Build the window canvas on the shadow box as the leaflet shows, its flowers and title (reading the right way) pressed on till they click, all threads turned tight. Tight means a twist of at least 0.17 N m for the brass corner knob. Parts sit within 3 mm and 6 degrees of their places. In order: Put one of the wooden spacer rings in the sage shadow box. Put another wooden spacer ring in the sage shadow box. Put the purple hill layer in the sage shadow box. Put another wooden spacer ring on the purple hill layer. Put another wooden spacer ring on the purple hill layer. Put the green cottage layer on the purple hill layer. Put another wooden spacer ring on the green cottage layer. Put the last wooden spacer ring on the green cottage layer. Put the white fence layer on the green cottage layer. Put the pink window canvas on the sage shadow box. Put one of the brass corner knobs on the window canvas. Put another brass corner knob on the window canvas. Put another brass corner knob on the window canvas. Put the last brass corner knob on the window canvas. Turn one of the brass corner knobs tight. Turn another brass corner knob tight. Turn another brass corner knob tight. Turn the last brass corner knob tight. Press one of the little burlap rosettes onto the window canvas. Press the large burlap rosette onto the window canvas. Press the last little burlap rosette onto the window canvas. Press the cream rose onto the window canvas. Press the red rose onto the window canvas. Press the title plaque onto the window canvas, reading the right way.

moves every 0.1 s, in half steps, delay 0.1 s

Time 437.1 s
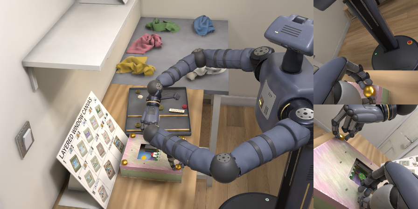C536 R493771559495596473486473405003t516538624i524556625m506556626r490540566l479539560e550724652 L519770515499600501411500454019t514472624i524438625m506438625r490457556l478458551e550712454

Lt500501500i500501500m500501500
Rt497479504 L498502500500496500500t500502500i500499500m500499500
L498500500500494500500t500503500i500497499m500498499
L496500500500474500500t500504500i500496500m500496500
R500528506 L496500500500442500500t500505500i500494500m500493500r500501502l500501501
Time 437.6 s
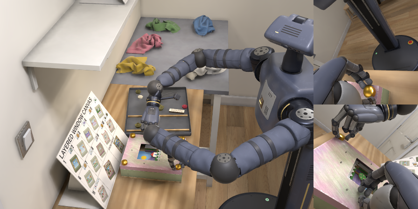C536 R494771559495596473486473405003t515538623i524556625m506556626r490540566l479539560e550724652 L519770515499600500412500452022t514474624i524436625m506436625r490457556l478458551e551712454

L496500500500418498500t500502500r500503503l501503503e543502437
L496500500500404498500t501501500i500497500m500497500r500502506l500501504
L496502500500400500500r500501504l500501503e555488430
L496502502500402500500t501500500l500499504
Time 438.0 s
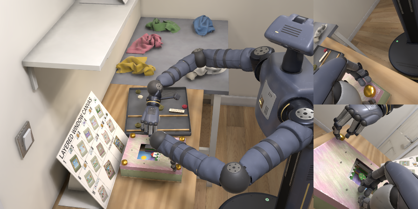C536 R494771559495596473486473405003t515538624i524556625m506556626r490540566l479539560e550723652 L519769515500600499449499414032t514477624i524431625m506430625r490460559l478460554e558712442

L496500502502408500500r500500502l501501504
L496500502502416500500l501501504
L496502502502426502500r500500502e530476472
L496502502502434502500r500500502
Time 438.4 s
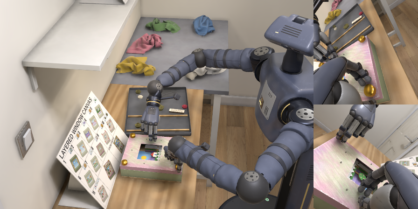C536 R494771559495596473486473405003t515538624i524556625m506556626r490540566l479539560e550724652 L519770515500600499514499401032t515477624i524430625m506430625r490460563l479461558e568709431

Rt498479504 L498502502500440500500r500500502
L498502500500444498500r500500502
L496502502500444500500
Rt498479503 L496502500500442500500
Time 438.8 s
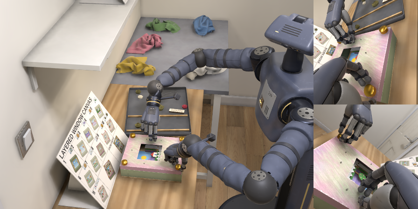C536 R494770559495596473486473405002t515539624i524556625m506556626r490540566l479539560e550723652 L519769515500600499556500417032t515477624i524430625m506430625r490460565l479461559e571705428

L496502502500438500500
L496502500500432500500e485514513
L494502502500424500500
L494504502500414500500
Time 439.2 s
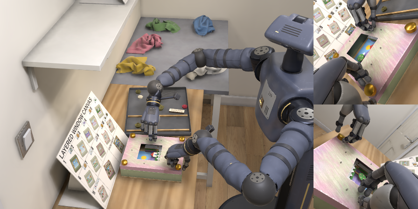C536 R494771559495596473486473405002t515539624i524556625m506556626r490540566l479539560e550723652 L519769515500600499587500450032t515477624i524430625m506430625r490460566l479461559e570708429

L496504502500410500500e450524550
L496504502500414500500
L496504502500434500500
Rt498478503 L498506502498468498500
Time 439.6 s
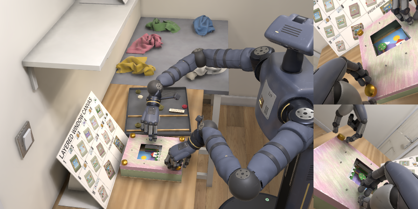C536 R493771559495596473486473405002t515539624i524556625m506556626r490540566l479539560e550723652 L519770515499600501599501510032t515477624i524430625m506430625r490460566l479461559e561713439

hold
L496502500
hold
hold
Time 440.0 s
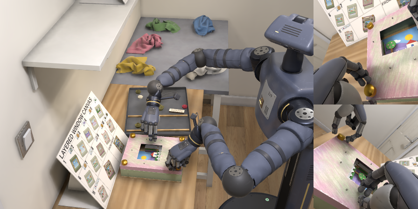C536 R493771559495596473486473405003t515538624i524556625m506556626r490540566l479539560e550723652 L519770515500600500597500524032t515477624i524430625m506430625r490460566l479461559e559714442

Le506528500
L496502502e512552501
Le514558503
Le516556503
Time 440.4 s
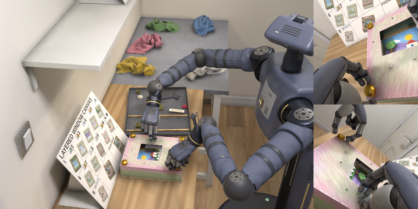C536 R493771559495596473486473405003t515539624i524556625m506556626r490540566l479539560e550724652 L519770515500600500597500524032t515477624i524430625m506430625r490460566l479461560e560720442

Le514548507
hold
hold
hold
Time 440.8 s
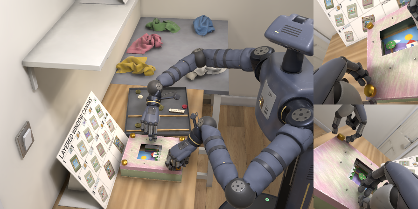C536 R493771559495596473486473405003t515539624i524556625m506556626r490540566l479539560e550723652 L519770515500600500597500524032t515477624i524430625m506430625r490460566l479461560e562729443

Lt500495500i500505500m500505500
hold
L496504500i500505500m500505500
Lt500496500i500505500m500505500
L496502500500502500500t500496500
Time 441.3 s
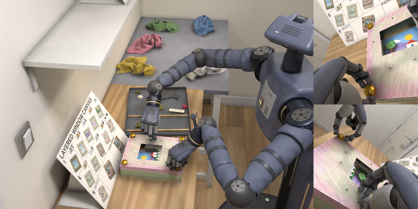C536 R493771559495596473486473405003t515539624i524556625m506556626r490540566l479539560e550723652 L519770515500600500597500524022t515473624i524435625m506435625r490460566l479461560e562729443

L496502502t500499500i500501500m500500499
L496502502500504500500t500495499i499502499m500501499r500500499l500500499
L496502502500510498500t500491497i499504498m500503498r500500497l500500497
L496502500500536498500l501500497
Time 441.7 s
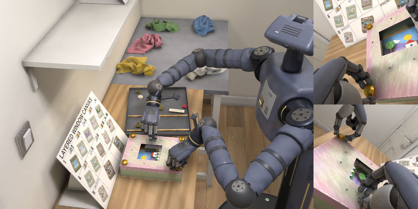C536 R493771559495596473486473405003t515539624i524556625m506556626r490540566l479539560e550723652 L519770515500600500598500521020t515472624i524436625m506437625r490460565l479461559e563728443

L496502500500564500500t501490498i499506499m500504499r500500497
L498502500500582500500t501489498m500504499r500500497l501499498
L498502502500588500500l500500498
L496502502502584500500t500490497i499507498r500500497l500500498
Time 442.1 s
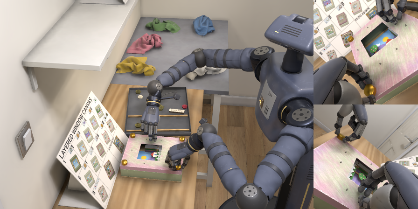C536 R493771559495596473486473405003t515538624i524556625m506556626r490540566l479539560e550723652 L519770515500600499597500474018t516470624i524436626m506438625r490460561l479460556e569725434

L496502502502578498500m500505499r500500497l500500498
L498502500502572498500
L498502500502566500500r500499498l500499498e505476490
L498502500500562500500
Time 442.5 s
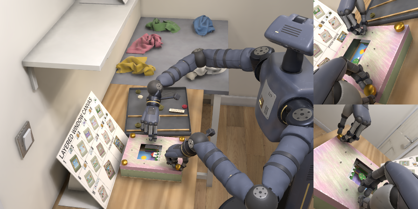C536 R493771559495596473486473405003t515538624i524556625m506556626r490540566l479539560e550723652 L519770515500600500568500427018t516470624i524436626m506438625r491460559l479460553e574720428

L498502500500562500500
L498502500500564498500m500505498r499499499l500499499
Rt498478504 L498502500500568498500
L498502500500574498500
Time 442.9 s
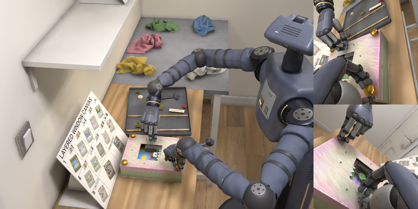C536 R493771559495596473486473405003t515539624i524556625m506556626r490540566l479539560e550723652 L518770515499600500529500404018t516470624i524436626m506438625r490459557l478459552e573718429

L498502500498580500500r500499499
L498504500498588500500
L498502500500592498500t500493498i499506498r500499499
L498502500500594498500t500495499i500505499m500504498e445496562
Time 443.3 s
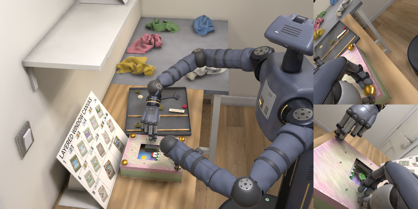C536 R493770559495596473486473405002t516539624i524556625m506556626r490540566l479539560e550723652 L518770515499600500469500405018t515470624i524437626m506437625r490458556l478459551e565720437

Rt498477503 L498502500498592500500
L498502500498584500500t501493499
L498502498498572500500
L498502498498544500500
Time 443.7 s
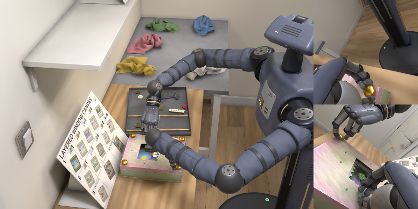C536 R493770559495596473486473405002t516539624i524556625m506556626r490540566l479539560e550723652 L519770516500600501419500442018t514471624i524438625m506438625r490458556l478459551e554720450

Rt497477502 L498502500
L496502500500504500500t502491498
Lt503490497m500504498r500499500
Lt503489497i499505498m500505498
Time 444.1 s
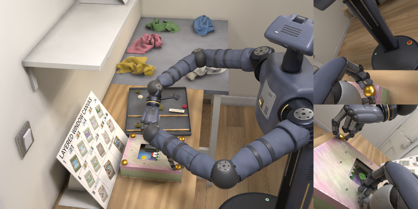C536 R493771559495596473486473405003t515538623i524556625m506556626r490540566l479539560e550724652 L519770516499600501411500454018t514471625i524438626m506438625r490458556l478459551e551720455

Lt502492498i499504499m500504499
Rt497478504 L498502500498496498500t500498500i500501500m500501500r500501500
Lt499501500i500499500m500499500
L498502500500494500500t500502500i500498500m500498500
L498500500500486500500t500503500i500496500m500496500
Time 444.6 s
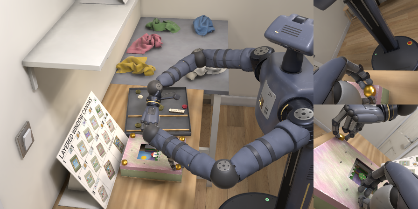C536 R493771559495596473486473405003t515538623i524556625m506556626r490540566l479539560e550724652 L519770516500600500412500453020t514472625i524437626m506437625r490458556l478459551e551720455

L496500500500456500500t500504500i500495500m500496500e521498465
L496500500500426500500t500504500i500494500m500495500r500501502l500501501
Rt498479504 L496500500500404500500r500501506l500502505
L496502500500396500500t501501500r500501506l500501504e560502424
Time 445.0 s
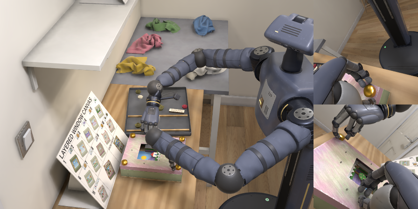C536 R493771559495596473486473405003t515538623i524556625m506556626r490540566l479539560e550723652 L519770515500600499429499429029t514476625i524432626m506432625r490458557l478459552e555720448

L496502500502396500500m500499500r500501503
Rt498479504 L496500502502398500500r500500502l500500502
L496500502502406502500r500500502
L498500502502416502500e539482463
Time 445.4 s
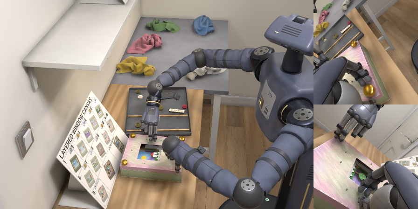C536 R493771559495596473486473405003t515538623i524556625m506556626r490540566l479539560e550724652 L519770515500600499496499400032t515477625i524429626m506430625r490460562l478460556e567720434

Rt498479504 L498500502502424500500r500500502l501500502
L496500502502428500500r500500502
L496502502502432500500
L496502502500432500500l500500501
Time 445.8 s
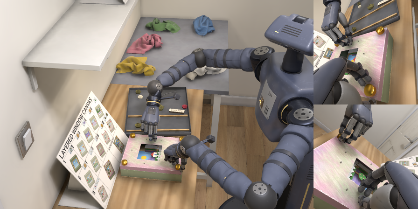C536 R494771559495596473486473405003t515539624i524556625m506556626r490540566l479539560e550723652 L519769515500600499552500414032t515477625i524429626m506430625r490460565l479460558e574717428

L496502500500428500500
L496502502500422500500
L496504502500412498500
L494504502500406498500e457528545
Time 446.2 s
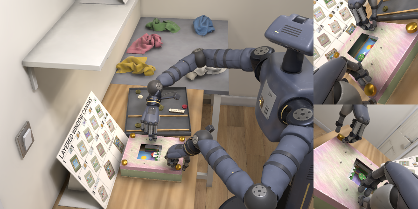C536 R494770559495596473486473405003t515539624i524556625m506556626r490540566l479539560e550723652 L519770515500600500588500452032t515477625i524429626m506430625r490460566l479460559e573720429

L494504502498406500500
L496504502498416500500
L496504504498448500500
L496504502498480500500
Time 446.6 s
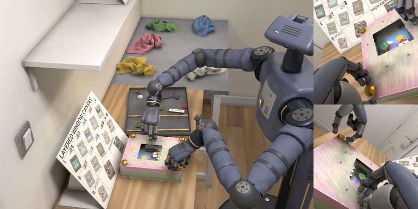C536 R493770559495596473486473405002t515539624i524556625m506556626r490540566l479539560e550723652 L519770515500600501599500516032t515477625i524429626m506430625r490460566l479460559e564726440

hold
hold
hold
hold
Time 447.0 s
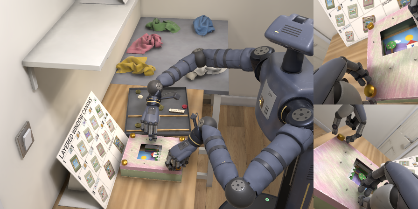C536 R493770559495596473486473405002t515539624i524556625m506556626r490540566l479539560e550723652 L519770515499600500597501525032t515477625i524429626m506430625r490460566l479460559e562728443

L496502502500500498500
L496504502
Rt498478502
hold
hold
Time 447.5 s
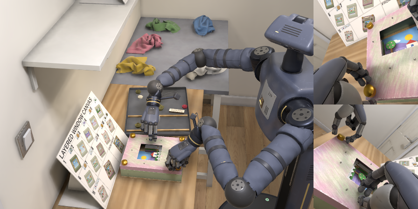C536 R493770559495596473486473405003t515539624i524556625m506556626r490540566l479539560e550723652 L519770515500600500597500525032t515477625i524429626m506430625r490460566l479460559e562728443

hold
Lt500494500i499506500m500505500
Rt498479504
Lt500494500i500506500m500505500
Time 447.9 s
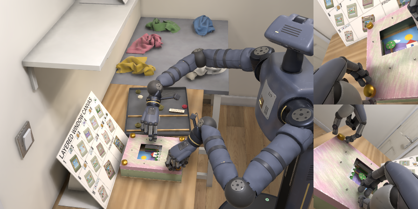C536 R493771559495596473486473405003t515538623i524556625m506556626r490540566l479539560e550724652 L519770515500600500597500525027t515474625i524432626m506432625r490460566l479460559e562728443

L498502502500502500500t500495500i500505500m500505500
Lt500496499i500502499m500501500
L496502500500502500500t501493498i499503499m500502499r500500498l500500498
L496502500500504498500t501489497i499505498m500503498r500500497
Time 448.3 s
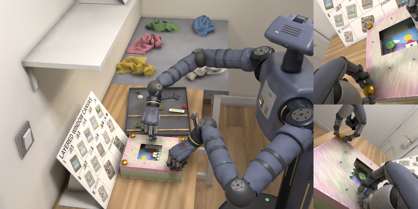C536 R493771559495596473486473405003t515538623i524556625m506556626r490540566l479539560e550724652 L519770515500600500597500524020t515471625i524436626m506436625r490460566l479460559e562728443

Rt498480504 L496502500500510498500t501490497l501500497
L494502500500536500500t501489497i499507498m500505498r500500497e518480471
L496502502500564500500r500500497l501499498
L496500500500582500500m500504499l500500498
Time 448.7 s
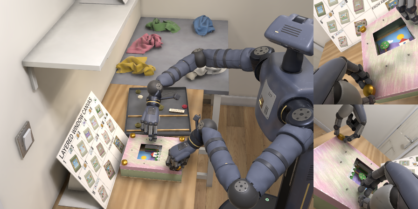C536 R493771559495596473486473405002t515539623i524556625m506556626r490540566l479539560e550724652 L519770515500600500600500505018t515470624i524437625m506437624r490460562l479460556e564726440

Rt498479504 L496502502500588500500r500500497l500500498
L496502502500584500500
Rt499480504 L498502500502578500500t500489497r500499497l500499498e524468474
L496500500502572500500
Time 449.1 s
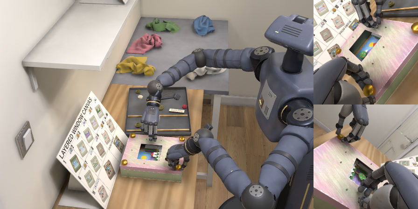C536 R493771559495596473486473405003t515539623i524556625m506556626r490540566l479539560e550724652 L519771515500600499585499447018t516470624i524437625m506437625r491460559l479460554e572721430

R500528504 L496500500502566500500
L496502502502562498500r499499499l500499498
L496502502500562498500
L496500502500564500500
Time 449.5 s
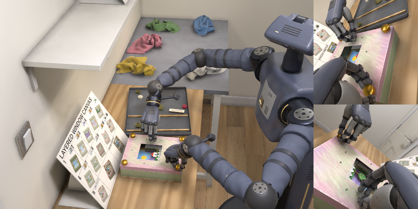C536 R493771559495596473486473405003t516538624i524556625m506556626r490540566l479539560e550723652 L519771515500600500551500414018t515470624i524437625m506437625r490458557l478459551e573716428

Rt498480504 L498502502500568500500r500499499
L498502500500574500500
L498502502500580500500
L496502502500586498500
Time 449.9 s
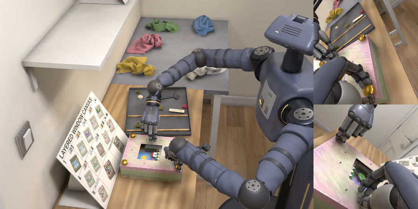C536 R493770559495596473486473405003t516539625i524556625m506556626r490540566l479539560e550723652 L519770515499600499502499400018t515470624i524437625m506437625r490457556l478458551e569717432

L496502502500592498500
L498502502500594500500e445498562
Rt497480502 L498502502500592500500
L498500500498586500500
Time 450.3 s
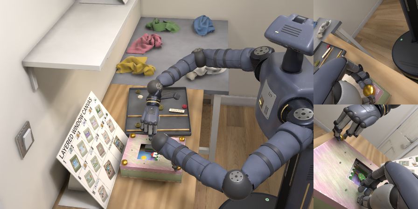C536 R493770559495596473486473405003t516538625i524556625m506556626r490540566l479539560e550723652 L519771515499600501440500420018t515470624i523437625m506437625r490457556l478458551e559719443

R502532506 L498500502498574500500
R502530506t497479502 L498502502498546500500
Rt496479502
hold
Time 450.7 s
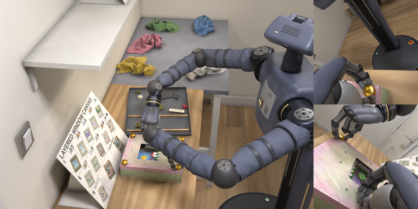C536 R493771559495596473486473405002t516539624i524556625m506556626r490540566l479539560e550723652 L519770516500600501411500454018t515471624i523437625m506438625r490457556l478458551e551719454

hold
Lt499491498i500503499m500502499
L496500500498498500500t500497500i500501500m500501500
L496500500498494500500t500501500i500499500m500499500
L496500500500486500500t500502500i500498500m500498500
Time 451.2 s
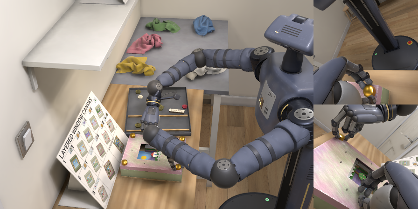C536 R493771559495596473486473405003t515538623i524556625m506556626r490540566l479539560e550724652 L519770516500600501411500454019t515471625i524437625m506438625r490457556l478458551e551719455

L496500500500460500500t500503500i500497500m500497500e518496467
L496500500500432500500t500504500i500496500m500496500
Rt497479504 L496500500500414500500i500495500m500495500r500500503l500501504
L498502500500406500500m500496500r500501504l500501503
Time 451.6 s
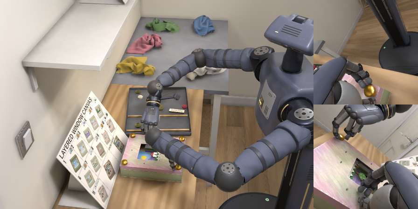C536 R494771559495596473486473405003t515539623i524556625m506556626r490540566l479539560e550724652 L519770516500600500428500431026t515475625i524434625m506434625r490457556l478458551e555718449

L496502500500404500500m500497500r500502507l501502505e557496432
L496502500500406500500i500499500r500501504l500500503
L496502500502412500500r500499503l500500503
Rt498480504 L498502500502418500500r500500502l500500502e541482459
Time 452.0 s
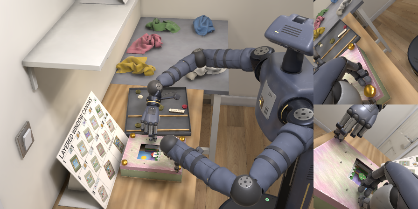C536 R494771559495596473486473405003t515538623i524556625m506556626r490540566l479539560e550724652 L519770515500600499488499401031t515477625i524430625m506430625r490459562l478460556e566718435

L498502500500428500500r500500502
L496500502500434500500l500500501
L496502502502438500500r500501501l500500501
L496502502502440500500r500501501
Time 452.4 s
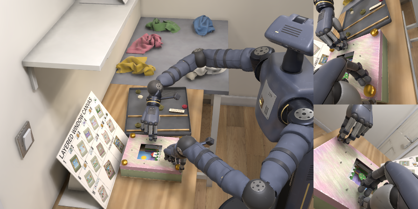C536 R494771559495596473486473405002t515539624i524556625m506556626r490540566l479539560e550724652 L519770515500600499541499409032t515477625i524430625m506430625r490459565l478460558e572715429

Rt498479503 L496504500500440500500r500501501
L496504500498436500500
L496502502500432500500l501501501
L496500502500426500500
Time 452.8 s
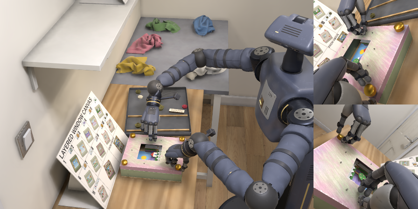C536 R494771559495596473486473405003t515539624i524556625m506556626r490540566l479539560e550724652 L519770515500600499577500436032t515477625i524430625m506430625r490460566l478460559e573716428

L496502502500418500500
L496504502500414500500e457524545
Rt498479503 L496506502500416498500
L496504502498424498500
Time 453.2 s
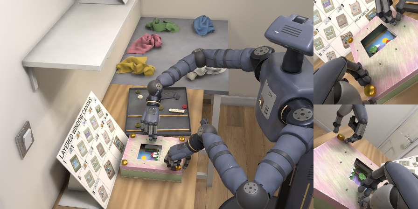C536 R493771559495596473486473405003t515539624i524556625m506556626r490540566l479539560e550723652 L519770515500600500599500488032t515477625i524430625m506430625r490460566l479461559e568721434

L496504502498452500500
hold
hold
L496502500498500498500
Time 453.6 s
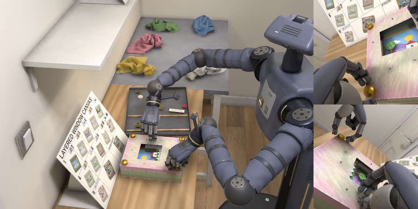C536 R493771559495596473486473405002t515539624i524556625m506556626r490540566l479539560e550723652 L519770515499600500597501525032t515477625i524430625m506430625r490460566l479461559e562725442

hold
hold
Lt500495499i500504500m500504500
L498504500t500494499i500505500
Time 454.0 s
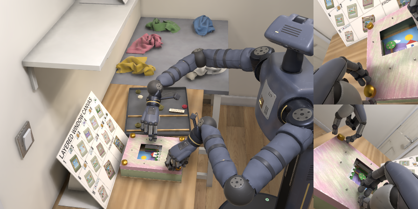C536 R493771559495596473486473405003t515539624i524556625m506556626r490540566l479539560e550723652 L519770515500600500597500525032t515477625i524430625m506430625r490460566l479461559e561725443

Lt500494500m500504500
L496504502500502498500i500505500m500504500
Lt500502500i500504500m500504500
Rt498478504 L496502500500502500500t500499500i500501500m501500500
